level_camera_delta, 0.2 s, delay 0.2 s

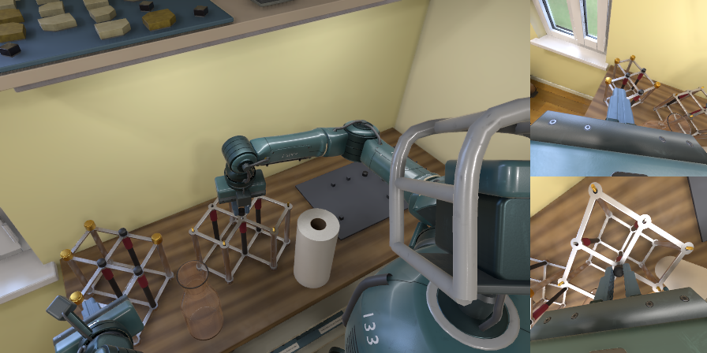R -67 704 624, -4 99 15, 97 0 25, 17. L -300 589 304, -54 49 68, 78 -1 63, 0. Base. Camera 906, -1 69 73, 100 1 0

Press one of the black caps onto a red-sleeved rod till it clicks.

R500514501501500500483 L500500500
